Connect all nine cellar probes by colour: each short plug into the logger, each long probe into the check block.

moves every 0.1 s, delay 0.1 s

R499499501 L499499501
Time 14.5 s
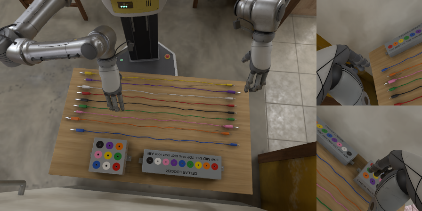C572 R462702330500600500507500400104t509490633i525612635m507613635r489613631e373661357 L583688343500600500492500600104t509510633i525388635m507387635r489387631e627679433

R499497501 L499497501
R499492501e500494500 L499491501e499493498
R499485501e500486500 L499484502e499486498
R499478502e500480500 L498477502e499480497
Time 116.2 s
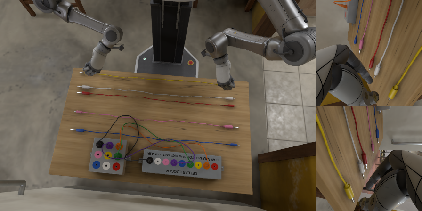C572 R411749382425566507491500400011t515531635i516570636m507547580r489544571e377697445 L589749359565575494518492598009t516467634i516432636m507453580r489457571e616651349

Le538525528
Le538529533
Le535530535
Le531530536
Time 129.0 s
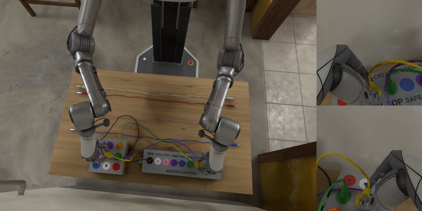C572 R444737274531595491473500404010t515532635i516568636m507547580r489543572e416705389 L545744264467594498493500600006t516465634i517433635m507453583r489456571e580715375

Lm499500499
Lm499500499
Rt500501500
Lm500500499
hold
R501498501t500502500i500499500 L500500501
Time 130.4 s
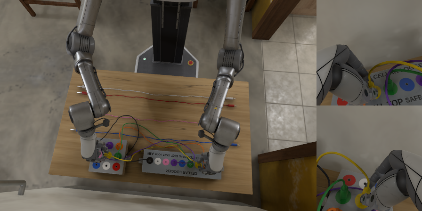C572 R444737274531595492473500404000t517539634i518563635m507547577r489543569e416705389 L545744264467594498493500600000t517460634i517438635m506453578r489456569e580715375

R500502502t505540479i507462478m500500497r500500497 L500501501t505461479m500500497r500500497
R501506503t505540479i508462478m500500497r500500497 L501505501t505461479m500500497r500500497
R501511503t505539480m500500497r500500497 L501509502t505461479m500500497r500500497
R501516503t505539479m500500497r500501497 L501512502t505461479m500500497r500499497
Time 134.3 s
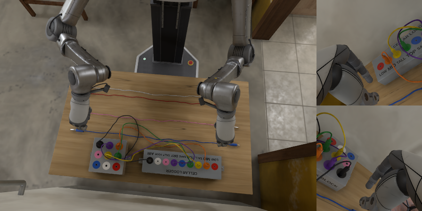C572 R425722308481598500481496402009t516533635i517569635m506547580r489543571e394701405 L564727292518598496501504600011t515469634i517430636m507453580r489456571e597719385

R486516544504497518500 L514513541500503483500
R486517544504497517500 L515513541500502482500
R485518544504498517500 L515513541501502482500
R486520542504498518500 L516514540501502483500
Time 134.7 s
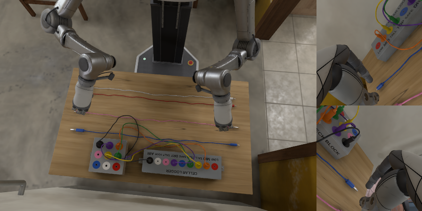C572 R418728327457590503486496401009t516533635i517569635m506547580r489543571e388701417 L572732308542591494506504600011t515469634i517430636m507453580r489456571e605723396

R486522541504498518500e489499523 L516515539501503483500
R486522538504498517500 L516516537501503483500e521501523
R487523535503498515500 L516518535500502483500e519499522
R490524528503498513500 L514520529500501486500
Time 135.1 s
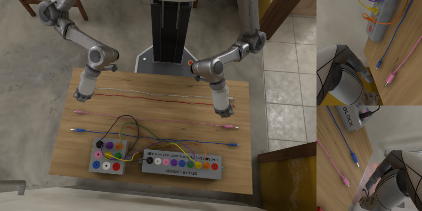C572 R411736344436577505490498401009t516533635i517569635m506547580r489543571e383701428 L579737324562578492511502599011t515469634i517430636m507453580r489456571e613725407

R492524522502499510500 L511521523500501489500
R494523515502500507500 L508521516501501493500
R496520509501500503500 L505520509
R499513504 L502513504
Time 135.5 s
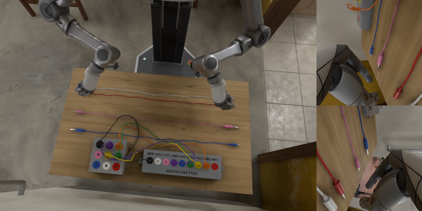C572 R407745353425566506492500400009t516533635i517569635m506547580r489543571e383703434 L584745334574566490513500599011t515469634i517430636m507453580r489456571e619725415

R500506502 L501505502500500500500
hold
hold
hold
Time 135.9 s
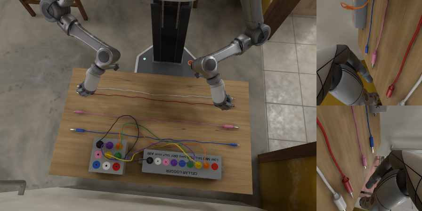C572 R406749354425565506492500400009t516533635i517569635m506547580r489543571e383704436 L585749335575566490513500599011t515469634i517430636m507453580r489456571e619725417

hold
B502500500
B510500500
L500500500 B524500500
B537500500
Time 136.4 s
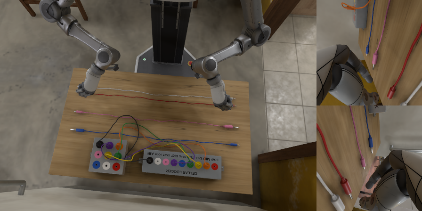C572 R406749353425565506492500400009t516533635i517569635m506547580r489543571e383704434 L585748333575566490513500599011t515469634i517430636m507453580r489456571e619725415

B544500500
B545500500
B539500500
B528500500
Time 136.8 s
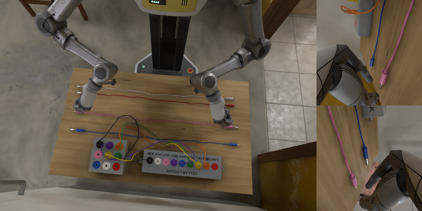C572 R404750333425565507492501400009t516533635i517569635m506547580r489543571e382704417 L583749313575566490513499599011t515469634i517430636m507453580r489456571e617725398

B513500500
hold
hold
hold
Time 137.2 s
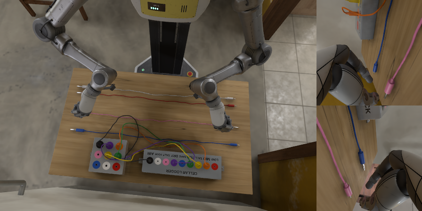C572 R404749329425566506492500400009t516533635i517569635m506547580r489543571e381703410 L582749309575566490513500599011t515469634i517430636m507453580r489456571e616725392

hold
hold
hold
hold
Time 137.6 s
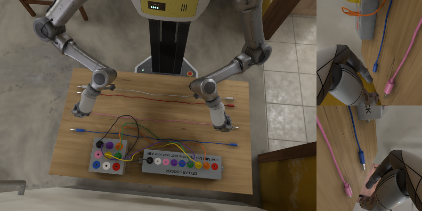C572 R404749328425565506492500400009t516533635i517569635m506547580r489543571e381704410 L582749309575566490513500599011t515469634i517430636m507453580r489456571e616725391

hold
hold
hold
R502510500500500505500 L501510500499499495500
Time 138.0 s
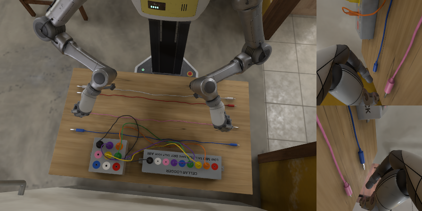C572 R404749329425565506492500400009t516533635i517569635m506547580r489543571e381704410 L582749309575566490513500599011t515469634i517430636m507453580r489456571e616725391

R503520501500500509500 L501520500499499491500
R503523501501500508500 L501524500499499492500
R502519501500500504500 L501520500499499496500
R501514501 L500515501500500499500
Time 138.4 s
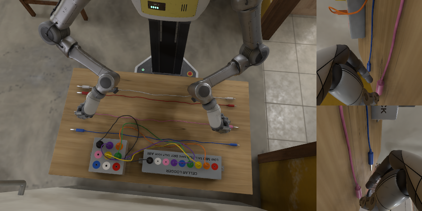C572 R404757329419558507492500400009t516533635i517569635m506547580r489543571e385708409 L583756309581558491511500599011t515469634i517430636m507453580r489456571e614726391

R501509501 L500509502
R501504501500500500500 L500504502500500500500
hold
Li500501499
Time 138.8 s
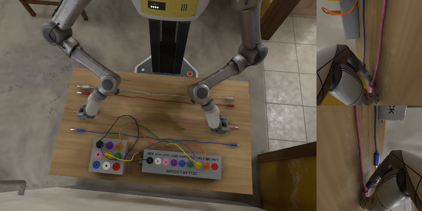C572 R404760329418557507492500400009t516533635i517569635m506547580r489543571e386709409 L582760309582557491511500599012t515469634i516429636m507453580r489456571e613727392

Ri500499500 L501501500i500502499
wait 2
Rt501502499 Lt500497499i501504499
Rt501506500i500496500 Lt501492498i502509498m500500497r500500498
Lt501486496i502514496r500500497
Ri501495500 Lt501488497m500500496r500500497
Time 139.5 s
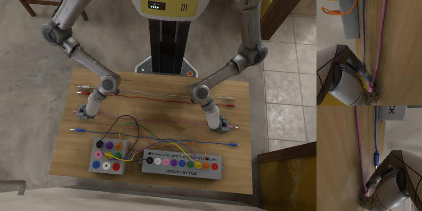C572 R405760329418557507492500400008t516533635i516568636m506547580r489543571e386709409 L583760309582557491511500599006t516465633i517433635m507453578r489456570e613727392

Rt502508499i501495500 Lt500491497i501509497m500500497r500500497
Rt502509499i501495500 Lt500491498m500500497r500500497
Ri501494500 Lt500491498m500500497r500500497
Rt502508499i501493499 Lt500491498m500500497r500500497
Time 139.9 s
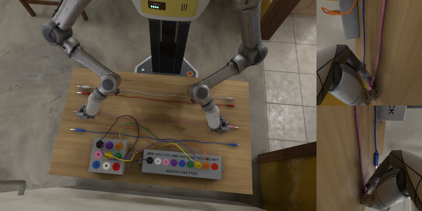C572 R405759329418557507492500400002t516537635i517564636m506547580r489543571e386709409 L583760309582557491511500599002t516463633i517436634m507453574r489456566e613727392

Rt501506498i501495498 Lt500490497i501509497m500500497r500499497
Rt501511496i501490496m500500499r500500499 Lt500490497m500500497r500499497
Rt502517494i502486495m501500496r500500497 Lt500490497m500500497r500499497
Rt502519494i502485495 Lt500490497m500500497r500499498
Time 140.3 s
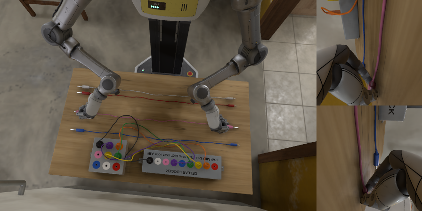C572 R405760329418557507492500400001t516538635i517561635m506547580r489543571e387709409 L583760309582557491511500599002t516463633i517436634m507453571r489455562e612727392

R500501501t502519494i502486495m500500497r500500497 Lt500490497m500499498
R500496505t502518494m500500497r500500497 L500496504t500490497r500498499
R501490510t502518494m500500497r500500497 L501491509t500490497
R503484518t501515495i502488496m500500497r500500497e492494507 L501485517t500493498i501507498e507498506
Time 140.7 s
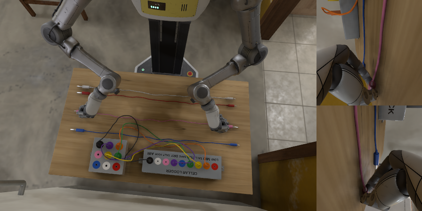C572 R405759330418557507492500400000t517539635i517561636m507548575r489543566e386709409 L582759310581557491511500599002t517462633i517436634m507452568r489454560e613727392

R504482527t501511497i501492497m500500497r500501497 L501482524t499497500i500503500
R505482535t501510497i501493498m500500497r500501497 L501482532t499498500r500501501e505501520
R506482541t501512497i501491497m500500497 L501482538t500496499i501505499e497506535
R509481543500501499500t501513496i502489496m500500497r500501498 L500479542t500494498i501506498e486512547
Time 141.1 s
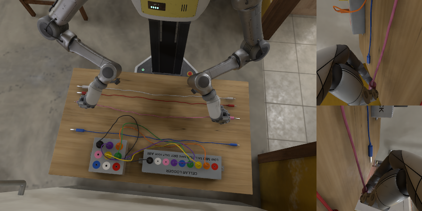C572 R407752341419558506492500400000t517539635i517562636m507548571r489544563e383707415 L583752321581558490512500599004t516463634i517435635m507452568r489454561e616727398

R511478539500501497500t501514495i502487495m500501497e499501525 L499476540500500500500t500492497i501507497r500500499e479513551
R510478523499501492500t501515495i502485495r500501499e499501520 L503475524500499506500t500491497i501509497e479510540
R508480507498502486500t502516494i503484494r499502499e497496512 L508476505500497512500t500490497i501510497e482507523
R508482495497502483500t502516494e495494506 L513481492500497515500t500490497e490504506
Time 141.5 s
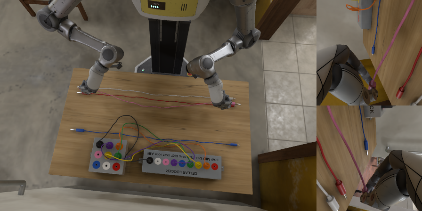C572 R411743354424565506491499400000t517540635i517562636m507549568r489545561e381706425 L583742333577563491511501599002t517462633i517436634m507452568r489454560e610731417

R509483491497502482500t501514495i502486495e495494504 L515485486500497517500t501489497i502511497e498501497
R509485490497502482500t501510497i501491497e495494503 L516487485500497518500t501489497
R508486491497502482500t501509498i501493498m500500501r500499501e495493504 L516487486500497517500t501489497
R508486490497502482500t500509498 L517489486500498517500t501488496i502512496
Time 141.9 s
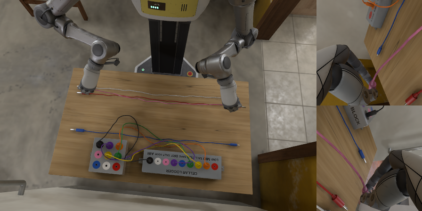C572 R415738350444583505488498401000t517539635i517562636m507549568r488547560e379703428 L589737328559581495506502600002t517462633i517436635m507452568r489454560e608732418

R509487488496502481500t500509498m500499502r501499502e506507512 L517490485499498517500t501488496
R510487487496502481500t500509497i501491497e539541526 L517491485499497518500t501488496
R508488488496502482500t501509497e577570531 L518491485500497518500t500489496
R505490490496502483500t501511497i502489497e598573518 L518492485500497517500t500489496
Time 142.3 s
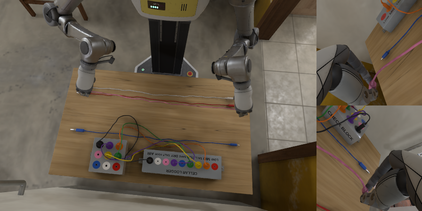C572 R420733344470595502484497401000t517539635i517563636m507548570r489546562e384709433 L594733321536593497502502600002t517462633i518436635m507452568r489454560e609731414

R505491490496502483500t501512496i502488496m500501499r500500499e596558500 L519493485499497517500t500489496
R506492489496502483500t501514495i502486495m500501498e575536486 L518493484499497518500t500491497i501510497e512494492
R507492488497502482500t501515495i502485495r499501498e545518482 L517493484500498518500t501492498i501508498e514493492
R507493488497502482500t501517494i503484494e523508484 L517493485500498517500t501490497i501510497e509495490
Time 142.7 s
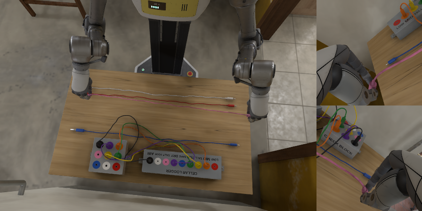C572 R423729339496600497480496402000t517539635i517562636m507549568r489546561e420733434 L601731314511599499497502600002t517462633i517436635m507452568r489454560e612730410

R507492488496502482500t501514495i502487495 L517494486499497517500t501489497i502511496
R507493489496502482500t501513496i502488496 L516494487499497516500t501488496i502512496
R507493489496502482500t501514495i502487495 L513495490499498513500t501487496
R508494488497502482500t500508498i501494498 L508497494500499507500t501487496
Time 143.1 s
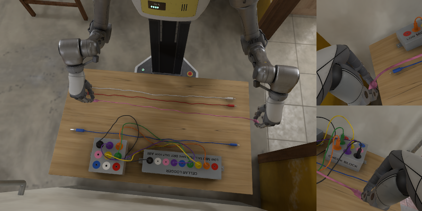C572 R428726334523597492477497403000t518545633i518557634m507549568r488547560e428735428 L607729307487599499494500600002t517462633i518436635m507452568r489454560e615728406

R508494488497502481500t500509497i501492497e505501493 Lt501488496i501512496
R508494489497502481500t499497501i499503501m499498512r501497511e503501496 Lt501490497i501510497
R510494488497502483500t500500501i500500501e498500498 L499499502499500500500t500494498i500506498
R520491481497501488500t500502501i500499501e497499489 L499499502t500496499i500505499r500500501
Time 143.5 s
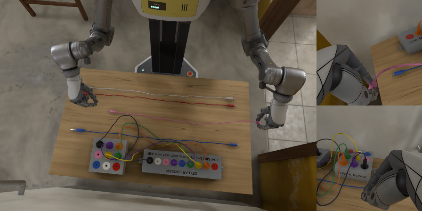C572 R432724328548587487474500404000t517544634i518558635m507547575r489544566e430736425 L608729306483599499493500600002t517462633i517436635m507452568r489454560e616728404

R530488473498501493500i500497500e504500474 Lm500500501r500500502
R537486469t500504499i500496499e503498467 Lm500500502
R539487470t501507498i501492498m501500497r500500497e499496468 Lt501494499i501506498
R524492483t501505498i501494498
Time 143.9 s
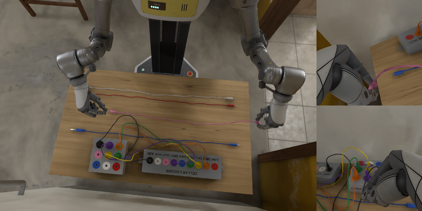C572 R446719316555582485473500404000t518545635i518558636m506547580r489544571e431735416 L608729306483598499493500600003t516463634i517436635m507452569r489454562e615728405

R507497496m500500496r500500497
Rt501506498m500500497r500501497
R499499502
R500499501500500500500t501505499i501495499
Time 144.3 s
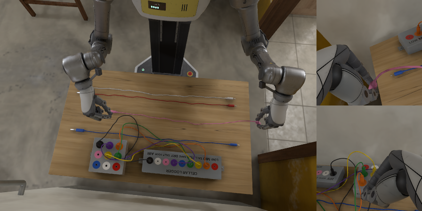C572 R450717313555582484472500404000t518545635i518557636m507547575r489544567e430735412 L608728307483598498493500600003t516463634i517436635m507452570r489454562e615728405

Ri501495499m500501499
R499500502500500502500i501495499
R498499507502499508500t500500499i500500499m500500501r500499501
R498499513503499515500t499492499i499507500m500499504r500499504
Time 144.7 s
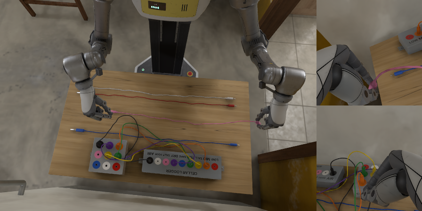C572 R450718313553584485473500404000t517545635i518557636m507548574r489545566e430735411 L608729306483598499493500600003t516463634i517436635m507452570r489454562e615728405

R499500515503499518500t498488499i498513500m500500506r500499505
R499502514504499518500i498516501
R499504513504498518500i499508499
R499506512504498519500
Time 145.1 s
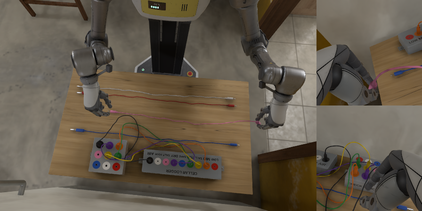C572 R448719319530595490474498403009t516533634i516569637m507547580r489543571e425733410 L608729306483598499493500600003t516463634i517436635m507452570r489454562e615728405

R500508511504498518500
R501509511504499518500
R501510510504499518500
R501512508504498519500
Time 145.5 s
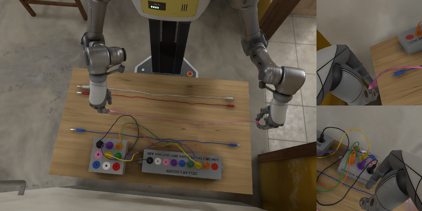C572 R447723324504600496477497403010t516532634i516569636m507548580r489544571e421731408 L608729306483598499493500600003t516463634i517436635m507452570r489454562e615728405

R501513507505498518500
R501514506505499518500t500501500
R502514505504499518500
R502515505504499518500
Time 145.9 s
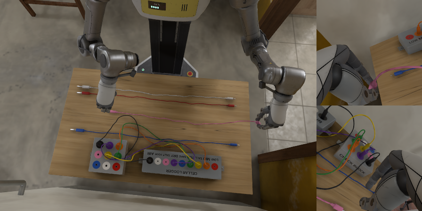C572 R447728326476597502479497402010t516532634i516569636m507548580r489544571e418730405 L608729306483598499493500600003t516463634i517436635m507452570r489454562e615728405

R502515505504498518500
R502516504504498518500e503499493
R502516503504499518500e508502495
R502517503504499518500e513505498
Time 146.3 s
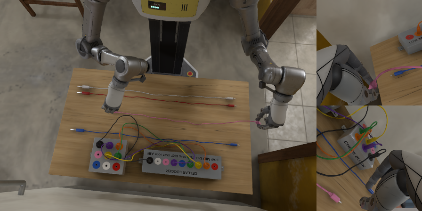C572 R447735328451587507482498402009t516533634i516569636m507548580r489544571e418729402 L608729306483598499493500600003t516463634i517436635m507452570r489454562e615728405

R503517502504499518500e514506500
R503517502504499517500e514505502
R501518502503499514500e514506506
R500520502502499511500e514508511
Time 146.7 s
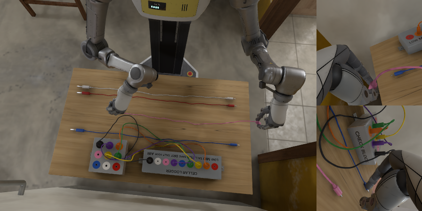C572 R447741328431571511484500401009t516533634i516569636m507548580r489544571e424731402 L608729306483598499493500600003t516463634i517436635m507452570r489454562e615728405

R500520502e514508515
R500516501e513507516
R499509501e508504511
hold
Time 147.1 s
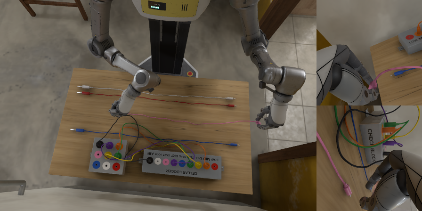C572 R447749329426566512484500401009t516533634i516569636m507548580r489544571e430734407 L608729306483598499493500600003t516463634i517436635m507452570r489454562e615728405

hold
hold
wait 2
R498500501
hold
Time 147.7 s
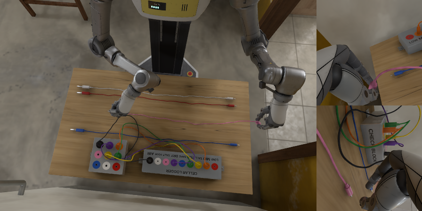C572 R447749329426566512485500401009t516533634i516569636m507548580r489544571e430734408 L608729306483598499493500600003t516463634i517436635m507452570r489454562e615728405

hold
R499501501500499501500
R499510501501498505500e505502505
R499519501501498509500e511505510
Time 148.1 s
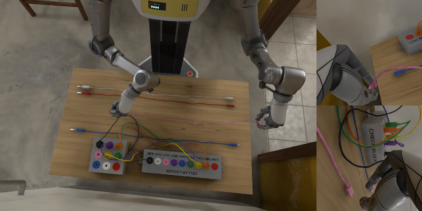C572 R447750329425565511485500401009t516533634i516569636m507548580r489544571e430734408 L608729306483598499493500600003t516463634i517436635m507452570r489454562e615728405

R500522501501498508500e514506513
R500520500i500500499e514505513
R499515501500499501500e509503510
R499510501
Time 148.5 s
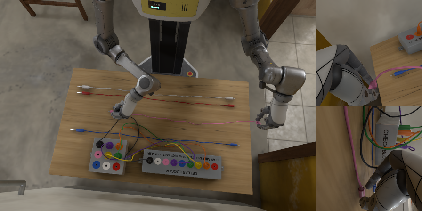C572 R447758328419558511487500401009t516533634i517568635m507548580r489544571e435736413 L608729306483598499493500600003t516463634i517436635m507452570r489454562e615728405

hold
R499501501
Rt500503500i500498500
Rt500509498i501493498m500499497r500500498
Rt501514496i502487496r500500497
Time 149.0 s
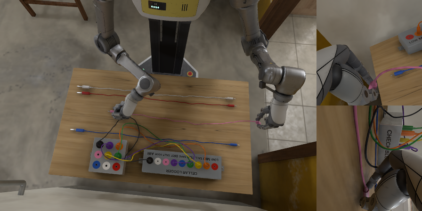C572 R447760328419557510488500401008t516533634i516568635m507548580r489544571e436736415 L608729306483598499493500600003t516463634i517436635m507452570r489454562e615728405

Rt501511497i502490497m500500496r500500497
Rt501510497m500500497r500500497
Rt501511497i501493498m500500497r500500497
R499500500t501511497m500500497r500500497
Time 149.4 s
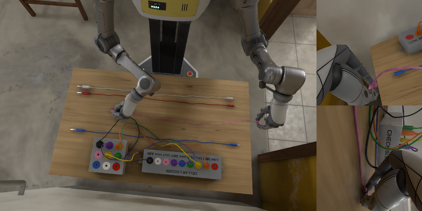C572 R447760329419557510488500401001t516537633i518561633m507547575r489544567e436736415 L608729306483598498493500600003t516463634i517436635m507452570r489454562e615728404

R502495500t501512497m500500497r500500497
R505488500499500499500t501512497i501493498m500500497r500501497
R507479499498501493500t501509497i501494498m500500497r500501497
R508475499497501487500t500505499i500497500m500500497
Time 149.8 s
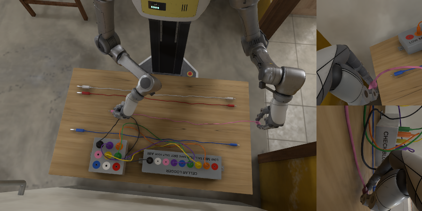C572 R448757328419558510488500401000t517539633i517562634m507547572r489544563e437737414 L608729306483598499493500600003t516463634i517436635m507452570r489454562e615728404

R509473498497501483500t500504499m500501497r500501499
R509474498497502482500t500506499i501495499r499502499
R510474497496502482500t500508498i501493498e512500494
R510475496496501482500t500509497i501492497
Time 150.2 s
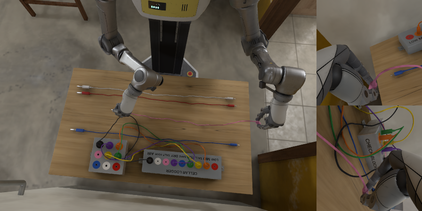C572 R453747327437577508485498401001t517539634i517563635m507548569r489546561e441737414 L608729306483598499493500600003t516463634i517436635m507452570r489454562e615728405

R510476495496501482500t501510496i502490496
R510476495497502482500t500508497i501492497m500500499r500500499
R510477495497502482500t500507498i501494498
R511478495496501482500t500503499i500498499
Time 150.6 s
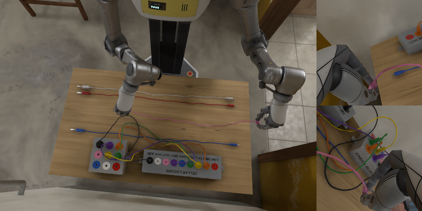C572 R459737324460591505482497402000t517539633i517562634m507548568r489546560e447737411 L608729306483598499493500600003t516463634i517436635m507452570r489454562e615728405

R511478495496501482500t500504499m500500501r500500501
R511479495496502482500t500504499m500500502r500499502
R512480494496502482500t500504499i500496499e516497489
R513481493496502482500e508497488
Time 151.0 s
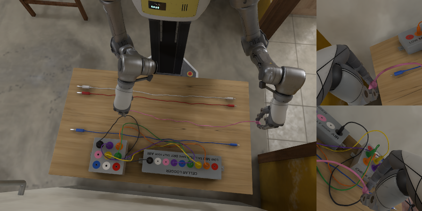C572 R465729321485599500480497402001t517539634i517563634m507548569r489546561e456737407 L608729306483598499493500600003t516463634i517436635m507452570r489454562e615728405

R513482493496501482500e501497487
R514484493496501482500e498498489
R515485493496501482500e497498491
R515486492496502482500e497498493
